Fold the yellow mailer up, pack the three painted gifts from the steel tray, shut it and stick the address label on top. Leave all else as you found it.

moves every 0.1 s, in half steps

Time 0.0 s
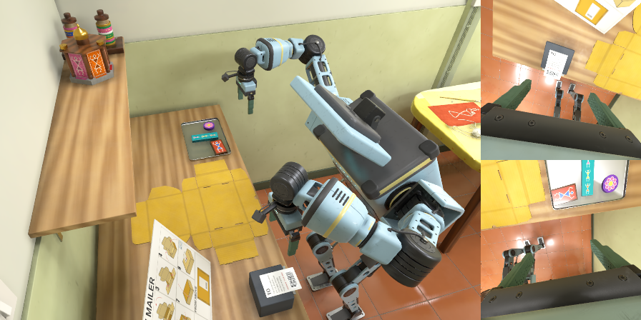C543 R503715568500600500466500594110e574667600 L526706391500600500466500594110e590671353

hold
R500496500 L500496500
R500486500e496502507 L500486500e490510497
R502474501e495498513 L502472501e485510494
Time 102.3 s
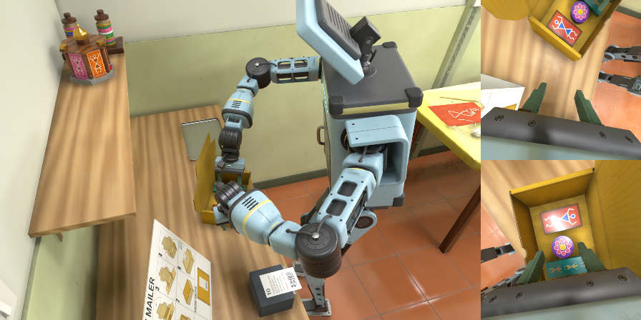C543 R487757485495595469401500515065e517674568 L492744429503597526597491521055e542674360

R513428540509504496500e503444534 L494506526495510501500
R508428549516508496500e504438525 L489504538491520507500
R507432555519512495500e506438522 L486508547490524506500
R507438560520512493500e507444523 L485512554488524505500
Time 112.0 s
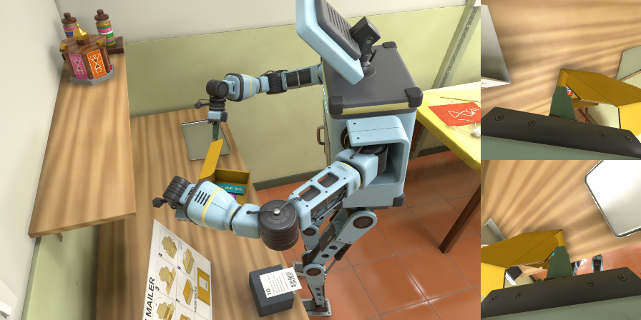C543 R472737533494591458514542590000e538704597 L458737438507591541514458590000e521676379

L502502501
R498500492499500502500 L503502511
R495500485 L506500522502498501500
R496500484 L506500525
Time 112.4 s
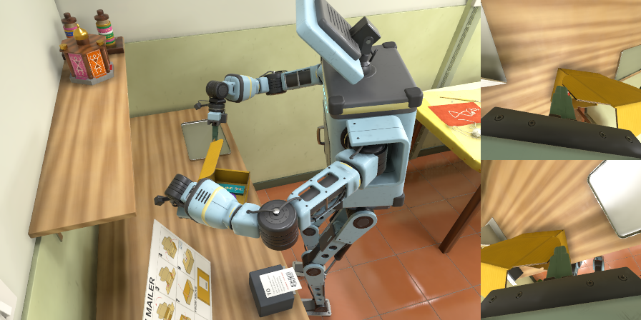C543 R471737531493591458513542590000e538705596 L459737441506591542513458590000e521677379

R497500485 L503500518
L501500510
hold
hold
R500500493 L502500508502502501500
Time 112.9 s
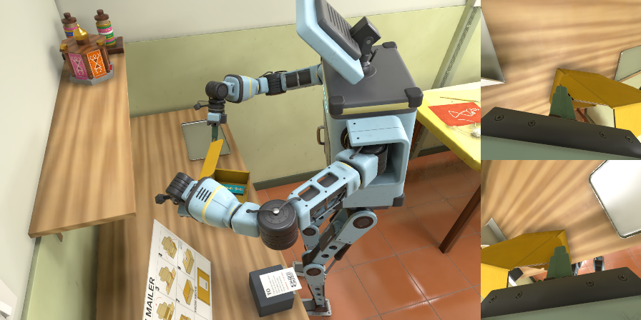C543 R471737530493591459513542590000e537704595 L459737442506591541513458590000e521677379

R501500491 L504500509
R511500490 L511500509
R520500486 L523500509
R526500483 L529500510
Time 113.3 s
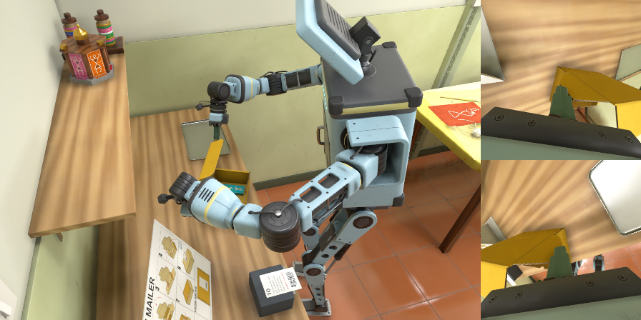C543 R473737529493591459514542590000e538705596 L461737442505591541513459590000e522677378

R526502480 L530500513
R524502479 L529500515
R523502477 L529500517
R520502474 L527502518
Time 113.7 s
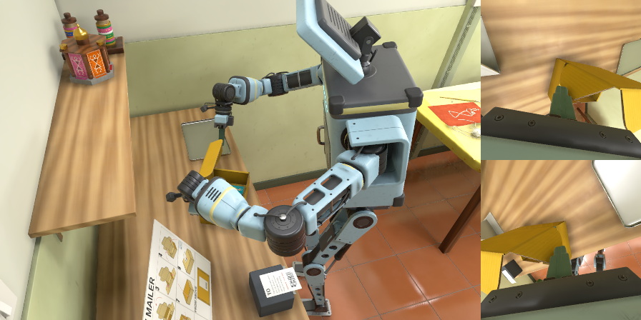C543 R479737526493591459513542590000e540707596 L468737444505591541514458590000e525677375

R518502473 L524502519
R516502472 L523502520
R513502470 L521502524
R506502466 L515502530
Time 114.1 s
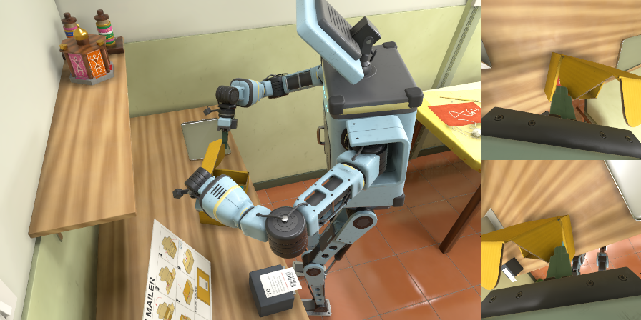C543 R482737520493591458513542590000e540708595 L472737448506591542514458590000e526677374

R498502464 L510502534e487496513
R494502459 L507502539
R495500465 L505498535
R506494510 L502494489
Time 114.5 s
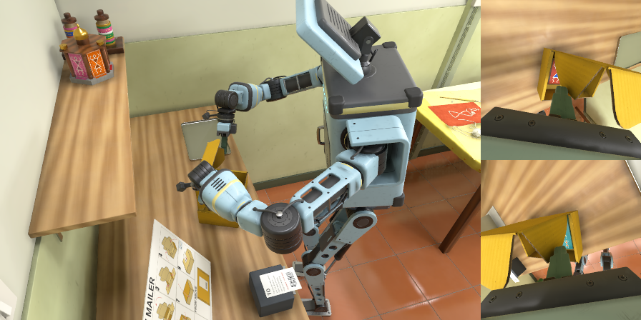C543 R481737513494591458513542590000e537709590 L474737455506591542514458590000e523677377

R514488559e523490551 L495488441500500500500
R510484578 L486484422
R495486571 L472484433
R459484550 L446484466
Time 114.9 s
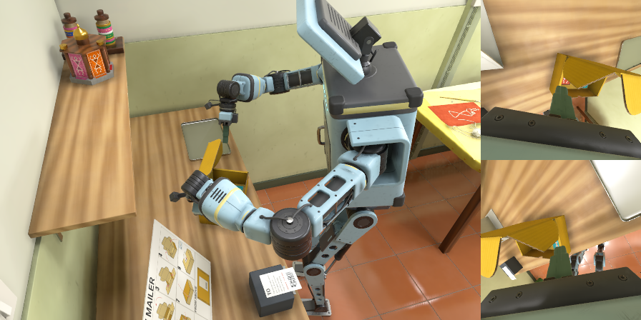C543 R481734529493591458513543590000e542706600 L469733440506591542514458590000e528675371

R429482521 L429484502
R439486478500506500500 L451488540500494500500e460492544
R468496444502512501500 L486494564500488500500
R492500439502512501500 L509498559500488500500
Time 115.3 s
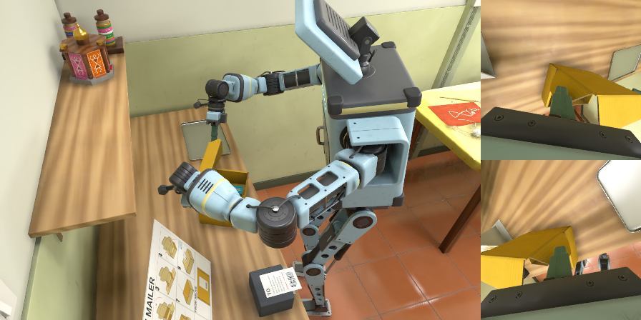C543 R471732522491591459518542589000e535703593 L461731450504590542509457590000e521674379

R498498452499510502500 L511498544500490500500
R501500466499510502500 L512500530499490502500
R509502473501508503500 L515502525501492503500
R511502477500504504500 L518502517502494504500
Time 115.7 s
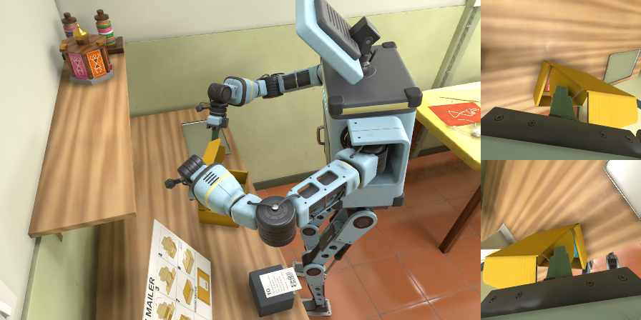C543 R472731516487591460523542588000e533704588 L464731456500591542503458591000e520674380

R517504480500502507500 L521504512503498506500
R531506483501500514500 L532506505503500515500
R545510487501500522500 L543510498503500523500
R550516490504500525500 L548514493504500525500
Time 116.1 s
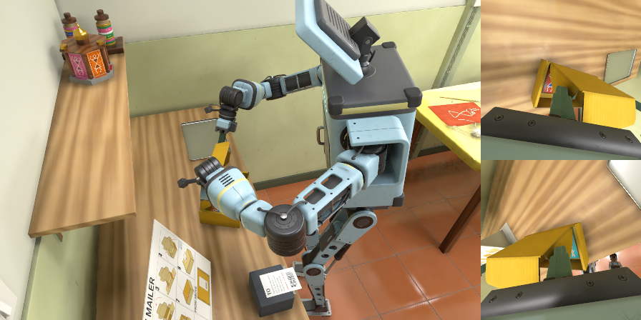C543 R478733513475589461518543588000e537708591 L471733456488589544508457590000e525675374

R547520491505498526500 L545518494505500526500
R543524490503498527500 L540522496505500526500
R540528491503498527500e537524524 L537526496505500526500
R537532492504500525500e537524520 L535530495505502526500e538510471
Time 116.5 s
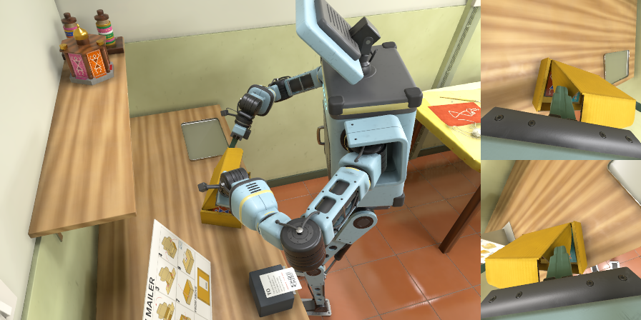C543 R486737512460584464510543589000e545713597 L479737455472584546516457589000e534677365

R535534493504500525500 L533532496505502526500
R532536493503500527500 L530534497505500526500
R532538493503498527500 L527538497505500526500
R526540495504498525500 L523540497504500525500
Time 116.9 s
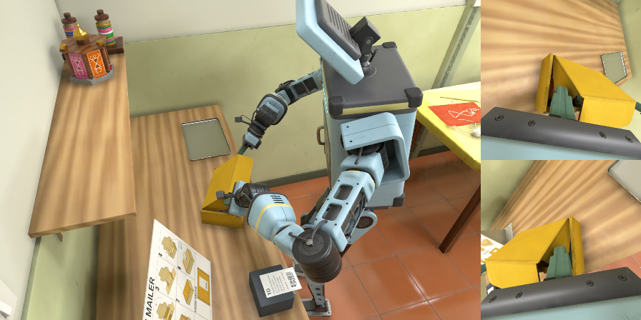C543 R493745511442574466501542591000e554719599 L486745454454574549526458587000e542681361

R522542494505500526500 L520540498504500525500
R519544495504500528500 L517542499504500528500
R516544496503500527500 L513544498504500528500
R513546498503500527500e546524501 L510546499505500526500
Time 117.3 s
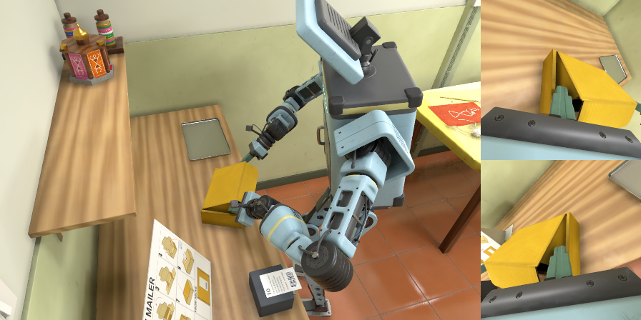C543 R496754510428562469493538592000e564726599 L490754453441562551534462586000e549690359

R508540498503498523500e535518500 L505540499505500524500
R502506501501498503500 L499506497501500503500
R497468505496500479500 L491472495496500479500
R488452509495500469500 L482454494493500468500
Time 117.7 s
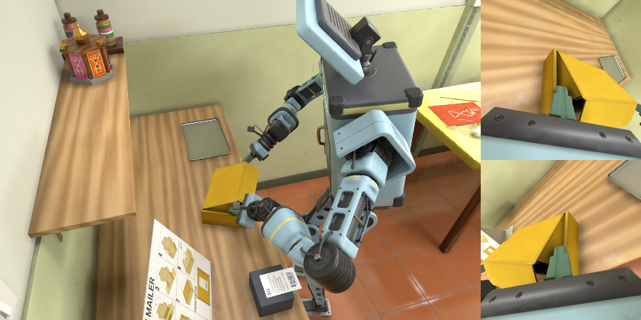C543 R496752511430564468494539592000e565727600 L489752453442564551533461586000e551691359

R484452511496498467500 L481454493493502468500
R488458521497498470500 L480464483494502471500
R494466534498498476540 L473474470495500476533e483452497
R499474537508486479540 L471484467495502476500
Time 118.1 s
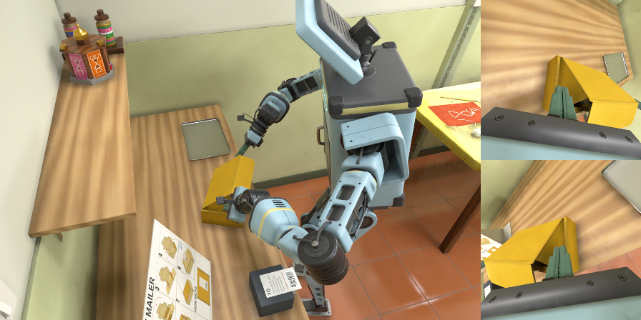C543 R494744516445576466500541591008e557719604 L484745448457576549525458587008e545680358

R504478533522464478540 L471490474494504475500
R505478526529452478529 L471496483493506473500
R508482521530448476500 L470502487491508472500
R509482519531448474500 L469502489491508472500
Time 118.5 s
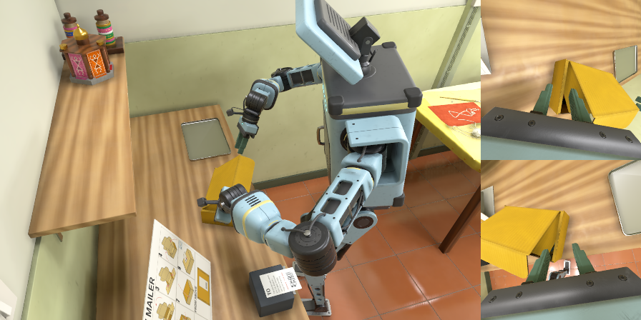C543 R495740521467589468476526594044e548706607 L479744445473584546521458588033e539675361

R510480518530448476500 L471500490493508473500
R510480518530448476500 L471502494493508473500
R510482515530448476510 L470506499492508474512
R507484511522448478500 L469510505493506477500
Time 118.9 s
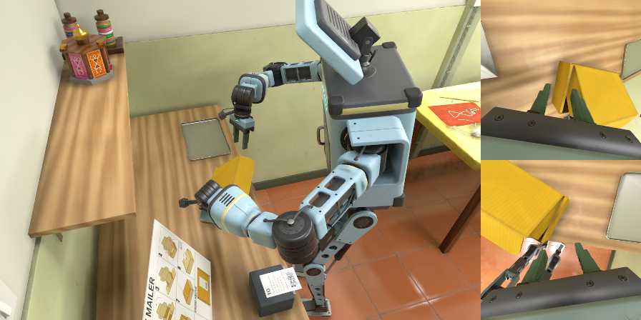C543 R498735525497599483441512580054e538697602 L471745443496591542518459590045e530675369

R505486503508448482510e473472479 L465512512492504482518e451500552
R505488499500448484500 L462514517491504483500
R505490496499448486510 L462516522491504483511
R503494495499448486500 L462520524491504483500
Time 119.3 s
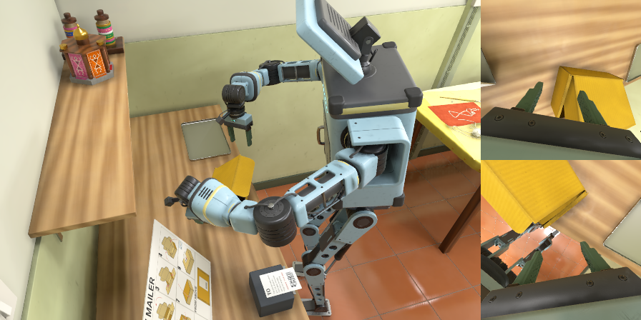C543 R499733525515598487417519551074e532692598 L463748447509593537516462591068e519676381

R502492492498448487510 L461518523493504484512
R504490493498448487500e476474474 L461518523493504484500
R505490496499448486500e473458475 L461520523491504483500
R502494497499464490500e481464482 L473512519494502490500
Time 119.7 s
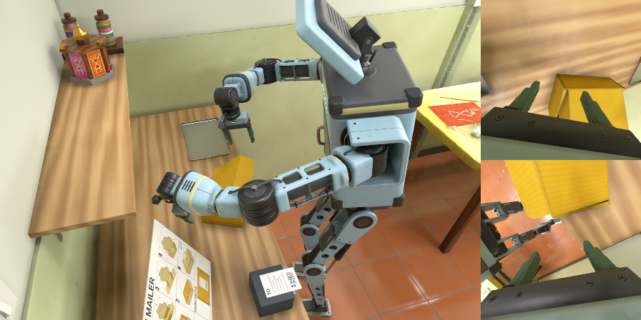C543 R500731524529596494406529517084e527687592 L455752452522592531514465593080e510680400

R500498500500486496500 L489504507498500496500
hold
R501500498500500500500
hold
